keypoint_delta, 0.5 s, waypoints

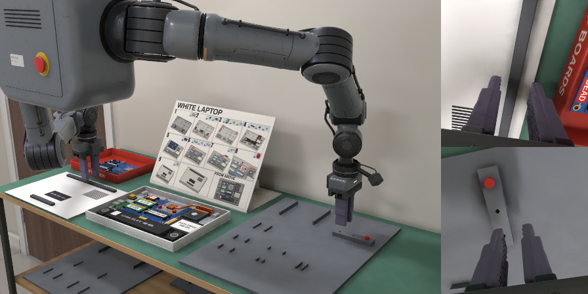R 308 599 1283, 0 100 0, -62 0 -78, 20. L -454 628 1729, -1 100 0, 64 0 77, 32. Base. Camera 671, -1 30 95, 100 2 0

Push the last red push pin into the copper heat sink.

R558513479 L500500500 B500500500
